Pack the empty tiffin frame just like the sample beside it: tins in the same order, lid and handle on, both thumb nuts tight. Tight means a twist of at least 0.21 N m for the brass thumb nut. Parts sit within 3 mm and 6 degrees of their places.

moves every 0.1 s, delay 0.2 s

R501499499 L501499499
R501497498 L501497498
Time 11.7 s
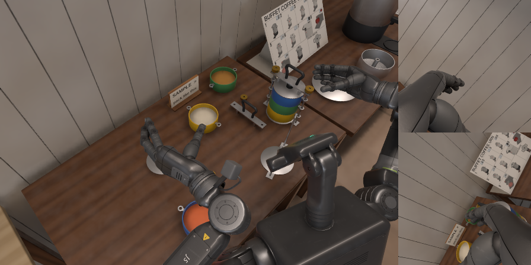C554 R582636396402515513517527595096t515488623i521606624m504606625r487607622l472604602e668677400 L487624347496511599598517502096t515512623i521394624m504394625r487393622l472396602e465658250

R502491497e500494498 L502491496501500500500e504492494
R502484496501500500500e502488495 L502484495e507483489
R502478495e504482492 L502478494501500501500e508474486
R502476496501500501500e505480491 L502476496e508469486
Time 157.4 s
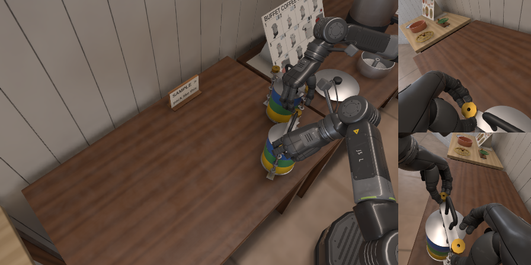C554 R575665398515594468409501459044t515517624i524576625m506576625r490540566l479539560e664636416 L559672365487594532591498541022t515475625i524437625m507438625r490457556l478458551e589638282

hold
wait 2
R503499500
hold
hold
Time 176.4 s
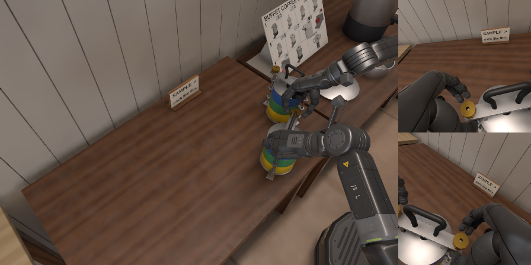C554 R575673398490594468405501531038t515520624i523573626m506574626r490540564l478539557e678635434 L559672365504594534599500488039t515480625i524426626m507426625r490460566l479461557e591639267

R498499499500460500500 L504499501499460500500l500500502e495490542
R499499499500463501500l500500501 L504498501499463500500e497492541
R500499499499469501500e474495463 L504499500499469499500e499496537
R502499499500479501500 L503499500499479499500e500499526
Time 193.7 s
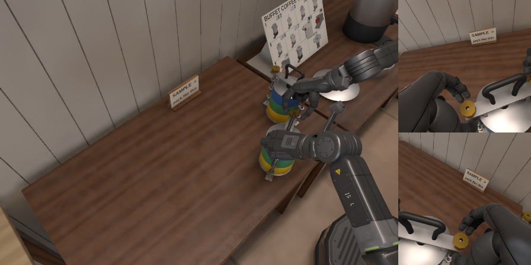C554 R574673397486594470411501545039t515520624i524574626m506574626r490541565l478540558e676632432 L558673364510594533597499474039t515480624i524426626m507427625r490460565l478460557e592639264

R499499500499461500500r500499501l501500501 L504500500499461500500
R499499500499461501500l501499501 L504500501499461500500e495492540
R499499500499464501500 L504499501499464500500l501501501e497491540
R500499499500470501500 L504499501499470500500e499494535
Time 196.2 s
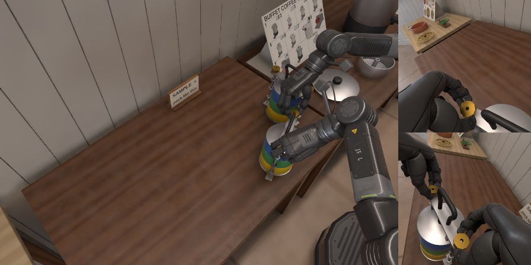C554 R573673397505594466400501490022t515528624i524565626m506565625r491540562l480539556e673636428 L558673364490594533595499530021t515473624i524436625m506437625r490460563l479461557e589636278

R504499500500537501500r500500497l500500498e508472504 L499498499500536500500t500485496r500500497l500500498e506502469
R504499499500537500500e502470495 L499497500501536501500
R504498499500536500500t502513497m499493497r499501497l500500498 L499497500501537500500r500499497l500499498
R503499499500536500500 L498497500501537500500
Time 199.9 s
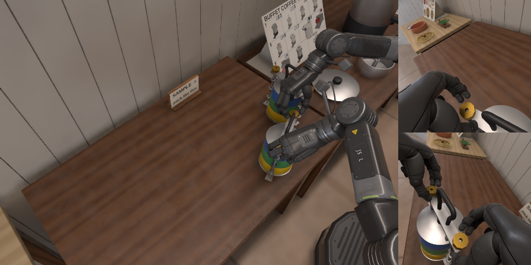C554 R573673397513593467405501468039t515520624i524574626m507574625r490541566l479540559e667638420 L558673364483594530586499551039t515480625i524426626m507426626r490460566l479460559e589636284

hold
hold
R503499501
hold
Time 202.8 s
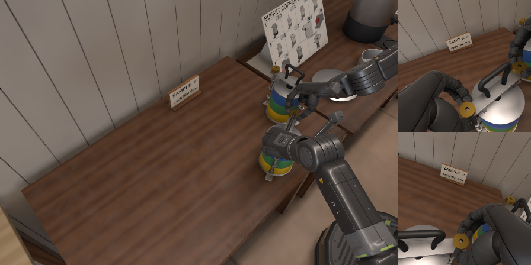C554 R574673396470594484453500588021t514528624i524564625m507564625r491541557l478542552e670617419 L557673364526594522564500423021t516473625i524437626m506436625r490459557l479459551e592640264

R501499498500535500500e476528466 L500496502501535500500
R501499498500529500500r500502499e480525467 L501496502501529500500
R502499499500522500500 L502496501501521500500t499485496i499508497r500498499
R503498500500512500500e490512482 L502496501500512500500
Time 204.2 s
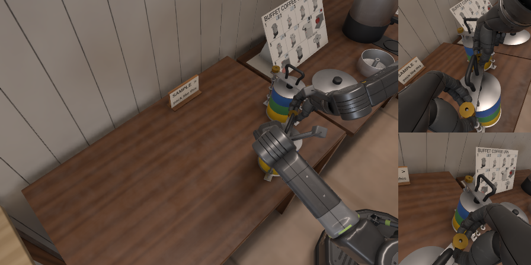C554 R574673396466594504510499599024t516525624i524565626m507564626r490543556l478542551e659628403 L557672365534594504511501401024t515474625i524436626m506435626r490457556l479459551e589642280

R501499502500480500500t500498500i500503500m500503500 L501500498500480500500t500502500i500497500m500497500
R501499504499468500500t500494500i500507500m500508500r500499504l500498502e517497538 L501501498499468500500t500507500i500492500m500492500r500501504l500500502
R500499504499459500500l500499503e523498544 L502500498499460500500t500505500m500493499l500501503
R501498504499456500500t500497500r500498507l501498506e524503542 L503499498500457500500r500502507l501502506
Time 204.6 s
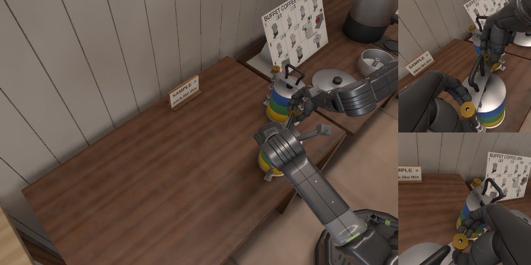C554 R573673396467594495483499599031t516523624i524569626m507568625r490543556l478541552e663628413 L556672364532594513538500407031t515477625i524432626m506431626r490457556l478459551e590642271

R500498503499457500500e524507536 L504499498500457500500l500501504
R499498502499457500500r500500503l500500503 L504499498500457500500r499500503l500500503e502495493
R498499502499455500500r500500502l500500502 L503499498500455500500r500500502l500500503e499500504
R498499502499455501500r500500502l500500502e511512515 L503499499500455500500t500499500r500500502l500500502
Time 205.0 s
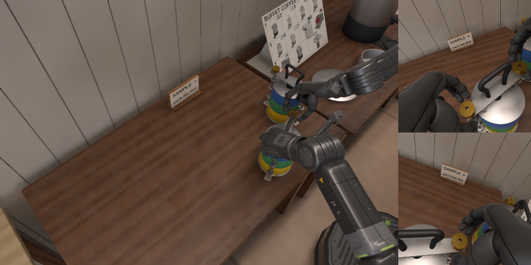C554 R573673397477594476429500570039t515520624i524574626m507573625r490541563l479539557e673630428 L557673364518594528584500446039t515481625i524427626m506426625r490459563l478460557e592639262

R498498502499457501500 L504499500500457500500
R498497502499460500500r500500502 L504499501500460500500r500500502l500500501
R499498500499462500500r500499501 L504498500499461500500r500501501e494493535
R499499499499461500500 L504499500499460500500e495489540
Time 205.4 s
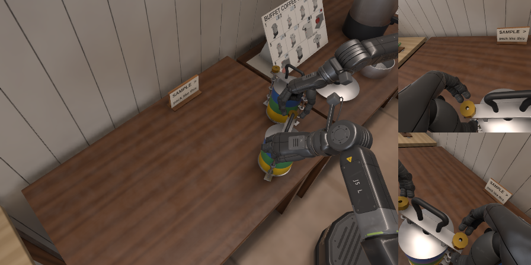C554 R573673397496594467401501517039t515520624i524574626m507573625r490541565l478539559e675635431 L557673364499594534600500503039t515480625i524427626m506426625r490459565l478460559e590638270

R499499499500465501500 L503499501499465500500e497491539
R500500499500472501500e475494463 L503499501499473499500
R501499499500479501500 L503499500499479499500
R502497499500488501500 L503499500499488500500
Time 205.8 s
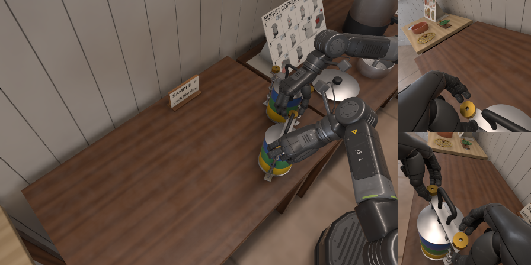C554 R572673397512594467405501469038t515520624i524574626m507573625r490540566l478539559e666638419 L557673364483594530587500550039t515480625i524427626m506426625r490460566l478460559e589635284

L503499500499496500500
hold
R502499501 L502499501
hold
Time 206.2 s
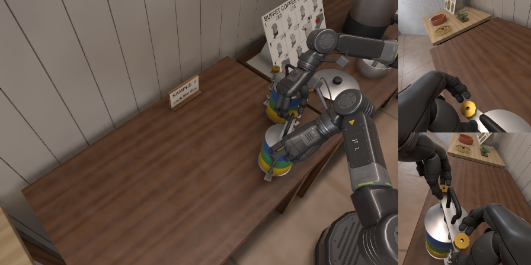C554 R572673396515594469409501458038t515520624i524574626m507573625r490540566l478539559e662636412 L558673364480594527581500559039t515480625i524427626m506426625r490460566l478460559e589635288

hold
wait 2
Rt500503500i500497500m500497500 Lt500496500i500503500m500503500
Rt500505500i500494500m500495500 Lt500494500i500506500m500505500
Rm500495500 Lt500494500m500505500
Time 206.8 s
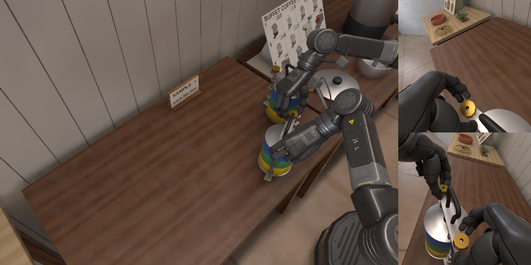C554 R572673397515594469409501459038t515520624i524574626m507573625r490540566l478539559e662636412 L558673364481594527581500559038t515480625i524427626m506426625r490460566l478460559e589635288

Rt499504500i500494500m500495500 Lt500494500i500506500m500505500
R503499500500501500500t499504500i500494500m500495500 Lt500495500i500506500m500505500
Rt500504500i500497500m500495500 Lt500497500i500506500m500505500
Rt500504500i500500499m500494500 Lt500500499i500500499m500505500
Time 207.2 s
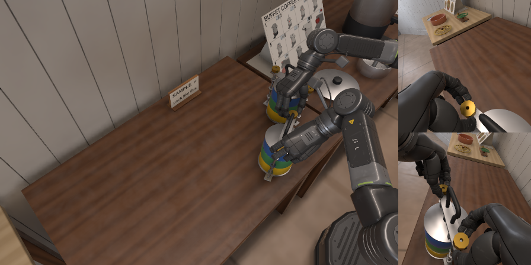C554 R572673397515594469409501459027t515525624i524567626m507567625r490540566l478539559e662636413 L558673364481594527581500559025t515473625i524433626m506432625r490460566l478460559e589635288

R502499500500501500500t500501500i499497499m500499499 L501499500500502500500t500496499i500503499m500501500
R503499501500507500500t500506498i499493498m499497498r500500499 L501499500500507500500t501490498i499506499m500502499r500500499
R504499501501514500500t501511497i499491498m499495497r500500497l500500497e517501530 L501498500500514500500t501485497i499508499m500504498r500500497l501500498
R504499501501524500500i499493499l501500497e524497537 L500498499500523500500t501486497
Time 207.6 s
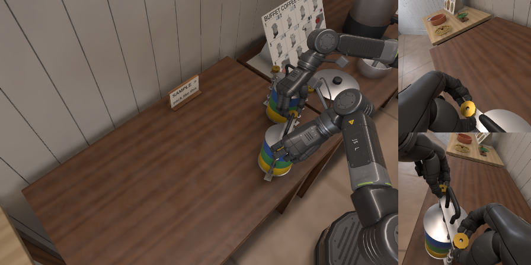C554 R572673397514594469408501461024t515527625i524566625m507565626r490540566l478539559e664637416 L557673364481594527582500557023t515473625i524435626m506435626r490460566l478460559e589635286

R504498501500531500500t502511497i499492498m500494498r500500497e524490533 L499498499501531500500i499507498r500500497l501499497
R504498500500535501500t502512497i498491498r500500497l501501498 L499498499501535500500r500500497
R504499499500535501500t502513497m500494498l501500498 L499498499501536501500t501486496i498508497m500505498l500500498
R504499499500536501500r500500497l500500498 L499498499501537501500t501484495i498509497r500500497l500500498e506503469
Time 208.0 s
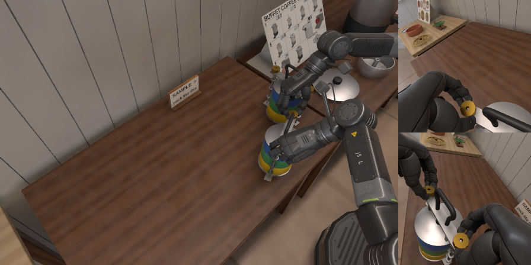C554 R573673397503594466400502496021t514529624i524565626m506564625r490540562l479540556e674633429 L557673364492594533597499525021t515472625i524435626m506435625r490460562l479460557e590636274

R504499499499536500500r500500497l500500498 L498497500501536500500m500506497l500500498
R504499499500537500500 L498497500501536500500i499510497r500499497l500499498
R503499499500537500500t503513496r500501498l500501498e491478482 L498497500501536500500l500499498
R503499498500537500500 L498497501501536500500m500506498r500499498l500499498
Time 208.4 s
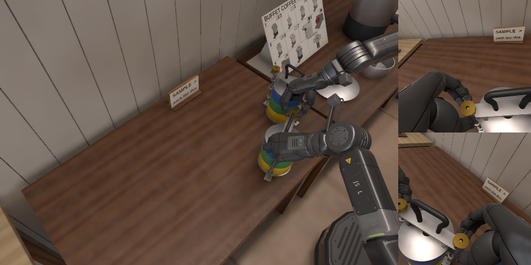C554 R573673397485594470411501546021t514529624i524565626m506564625r490540559l479540554e676622429 L557673364510594532596499473021t515471625i524435626m506435625r490460559l479460554e592638263

R503499498500537500500 L498497501501537501500
R502499498500537500500r499501499l500501499 L499496502501536501500
R502498498500537500500e478506466 L499496502501537500500r499499499l500500499
R501498497500536500500e476517466 L499496502501537500500
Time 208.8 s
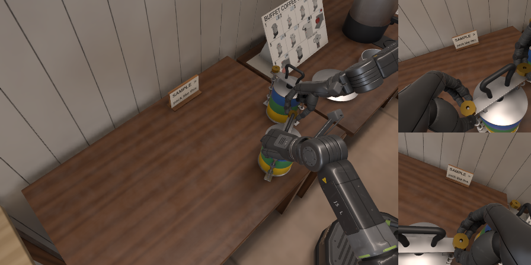C554 R573673396472594482446500584021t514528624i524564626m506563625r490541558l479541552e670617419 L556673364524594524570500429021t516471624i525435626m506436625r490459557l478458552e592641264

R501498497500536500500t504515496r500501499l500500499e476526464 L499496502501536500500
R502499498500530500500e479527467 L501496502501530500500t500485496r500498499
R502499499500523500500 L502496502501522500500
R502499499500513500500e491512480 L502496501500512500500
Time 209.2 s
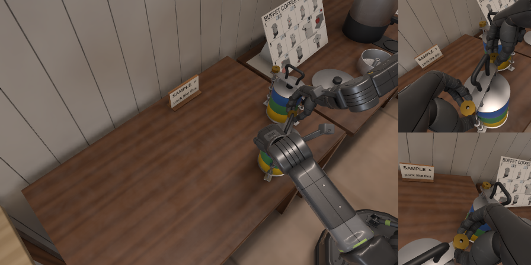C554 R573673396466594498494500600021t514528624i524564626m506563625r490542556l478542551e661625406 L556673364533594509526500403021t515471624i525435626m506435625r490458556l478458551e589643276

L502496500500505500500
Rt504512497i499493498m500496499r500501499
Rt503510498i499494498m500498499
hold
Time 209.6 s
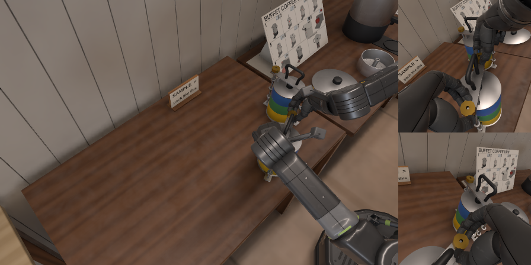C554 R573673396467594504510499600021t514528624i524564626m506563625r490542556l478542551e659628402 L556673364534594504511501401021t515471625i525435626m506435625r490457556l478458551e589642280

Rt502506499i499497499m500498499 Lt501492498i499506499m500504499
Rt500501500i500499500m500499500 Lt500499500i500501500m500501500
Rt500499500i500501500m500501500 Lt500501500i500499500m500499500
Rt500499500i500501500m500502500 Lt500501500i500498500m500498500
R502499501500496500500t500498500i500502500m500502500 L501499500500495500500t500502500i500498500
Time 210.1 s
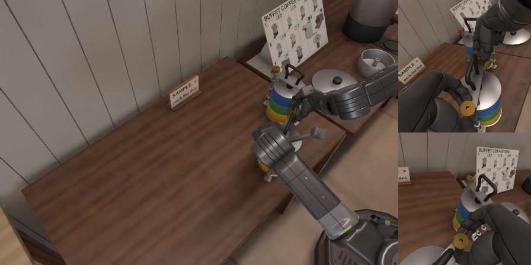C554 R573673396467594504510499600023t514526624i524566626m506564625r490543555l478542551e659628402 L556672364534594505511501401023t514472625i525434626m506434626r490457556l478458551e589642280

R502499501500487500500t500498500i500503500m500503500 L501500500499486500500t500502500i500497500m500498500
R502499503499476500500t501493500i500508500m500508500r500498504l500499501 L502500499499476500500t501508499i499493499m500492499r500501502l500501501
R501499503499465500500t501495500i500507500r500499503l501498505 L503500498499466500500t501507500m500494500r500502506l500501503e505494465
R501499504499459500500r500498507l501499504 L503500498500459500500t501505500r500501504
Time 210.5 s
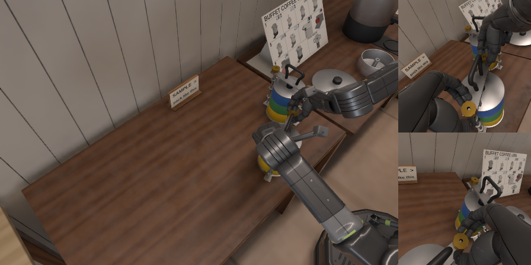C554 R573673396467594498492500600030t514524624i524570626m506568625r490542556l478541551e662628409 L556672364533594510529500404030t514476625i525430626m506431625r490457556l478459551e590642274

R501498503499457500500i500501499r500499504l501498504e524503540 L504499498500457500500t500501500r500503504l501501506
R500498503499457501500l500499504 L504499499500458500500r500502504
R499499503499456501500r500500502l500499504 L504499499500457500500i500501500l500500503e501499496
R499500502499457500500r500500502e514511519 L503499499500456500500l500500502
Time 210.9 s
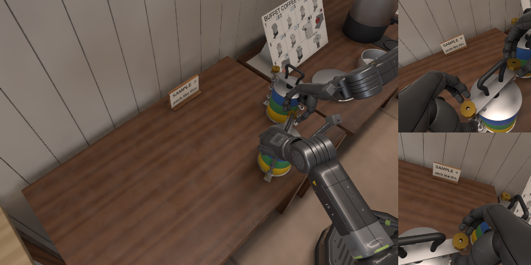C554 R573673396474594479437501578038t515520624i524574625m506573625r490540562l479539556e671629426 L556673364522594526578500437039t515480624i524426625m506427625r490460562l478460557e592638262

R498499502499458500500r500500502 L503500500500457500500r500500502
R498498501499460501500r500500502e502513503 L503498500500459500500
R498499501499461500500r500500502 L504499500500461500500r500499501
R498498501499462500500 L504499500500461500500r500499501l501501501
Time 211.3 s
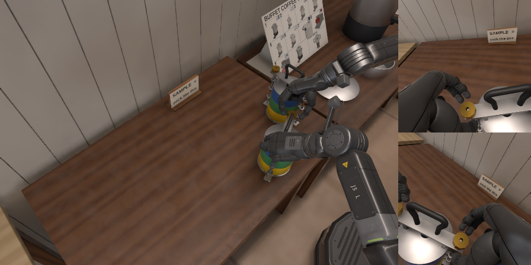C554 R572673397492594467404502528039t515520624i524574625m506573625r490540564l478539559e675634431 L556673364503594534600500493038t515480624i524427625m506427625r490461565l478460559e591637267

R499499500499462500500 L504499500499462499500e495493539
R500499499500468501500 L503500500499467499500e497492536
R500499498500475501500 L503499501499475500500
R501499499500481501500 L504499500499481500500
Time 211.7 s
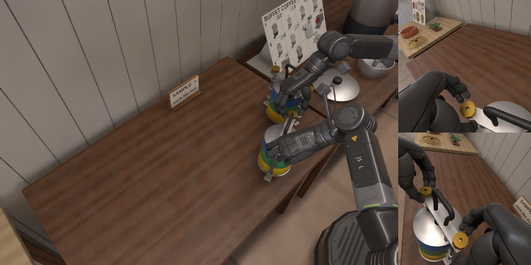C554 R572673397510594467403502477039t515520624i524574625m506573625r490540566l478539559e668639421 L557673364485594532590499543038t515480624i524427625m506427625r490460566l479461560e589635281

R502498499500488501500 L503499500499488499500
hold
R503499501501499500500
hold
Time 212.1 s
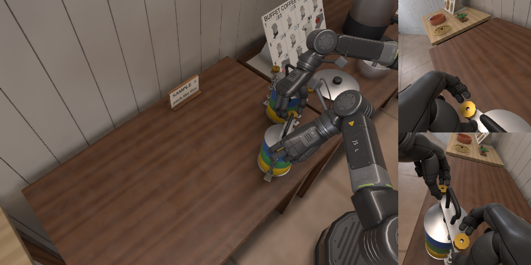C554 R572673396515594468409501459039t515520624i524574625m506573625r490540566l478539559e662636411 L557673364481594528581499559038t515480624i524427625m506427625r490460566l479461560e589635287

R502499500500500500500
hold
hold
hold
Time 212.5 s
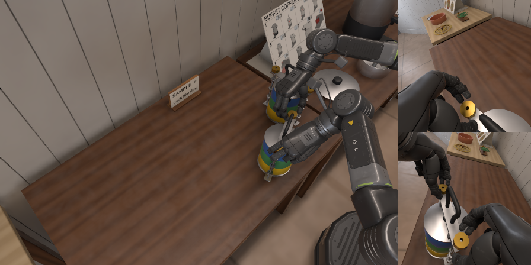C554 R572673396515594469409501459039t515520624i524574625m506573625r490540566l478539559e661636409 L557673364481594528581499559038t515480624i524427625m506427625r490460566l479461560e589635287

Rt500504500i500497500m500496500 Lt500495500i500504500m500505500
Rt500505500i500496500
Rm500496500 Lt500495500i500505500m500505500
Rt500504500i500496500m500496500 Lt500496500i500505500m500505500
Rt500504500m500496500 Lt500496500m500505500
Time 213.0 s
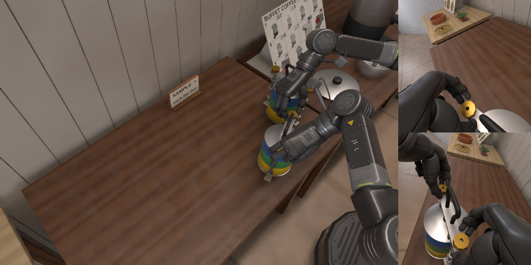C554 R572673396515594469409501459032t515524624i524571625m506570625r490540566l478539559e661636409 L557673364481594528581499559030t515476624i524430625m506431625r490460566l479461560e589635287

R503498500500501500500t500504500i500497500m500496500 Lt500496500i500505500m500505500
Rt500504500i500497500m500496500e502497504 Lt500501500i500505500m500505500
R503499500500502500500t500499500i500496500m500495500 L501498500500502501500t500497499i499501500m500502499
R503499501500507500500t500501500i500501500m500499500 L501498500500507501500t501491498i499502499m500503498r500500498l500499498
